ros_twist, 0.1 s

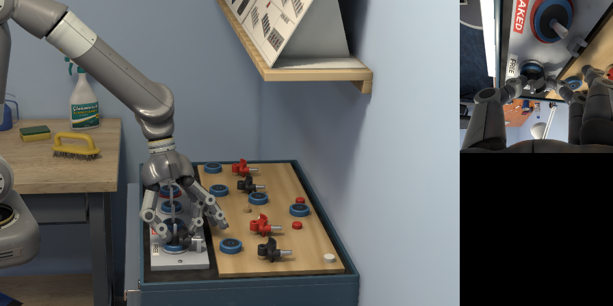R 432 -219 57, 6 -32 -95, 99 -8 9, 34, tips 0 -29 175, 30 94 176, 0 28 178, -30 95 176. Base. Camera -168 -1582 799, 44 83 -35, 89 -46 2

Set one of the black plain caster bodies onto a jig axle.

twist: {linear: {x: 0.001, y: 0.000, z: 0.010}, angular: {x: 0.00, y: 0.00, z: 0.00}}
gripper: {position: 0.020}
thumb: {thumb_x: 0.000, thumb_y: -0.060, thumb_z: 0.010}
index: {index_x: 0.000, index_y: 0.000, index_z: 0.000}
middle: {middle_x: 0.000, middle_y: 0.080, middle_z: 0.020}
ring: {ring_x: 0.000, ring_y: 0.000, ring_z: 0.000}
cmd_vel: {linear: {x: 0.000, y: 0.000}, angular: {z: 0.00}}
